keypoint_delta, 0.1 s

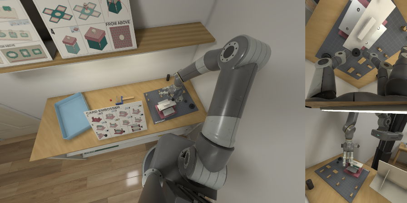R 183 828 496, -1 100 0, -83 -1 55, 37, tips 0 -31 176, 30 124 157, 0 29 178, -30 124 157. Base. Head 20 61. Camera 978, 0 87 49, 100 0 0

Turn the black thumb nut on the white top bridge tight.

R500506500513500525486499476t500499500i500500500m500500500r500500500 B500500500
